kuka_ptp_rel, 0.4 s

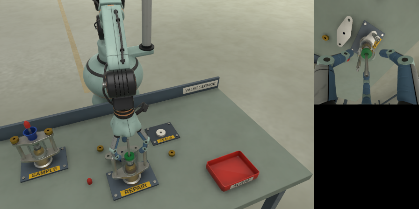R joints 11 45 73 1 58 -11, 601 -120 975, 0 0 -100, 100 -2 0, 71, tips 0 -44 147, 37 22 146, -38 21 147. Torso joints 315. Base. Camera 1126 -243 1566, -73 31 -61, 40 92 0

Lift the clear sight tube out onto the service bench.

PTP_REL {A1 -0.03, A2 2.36, A3 0.94, A4 0.05, A5 -3.32, A6 -0.07}
GRIP(70.4)
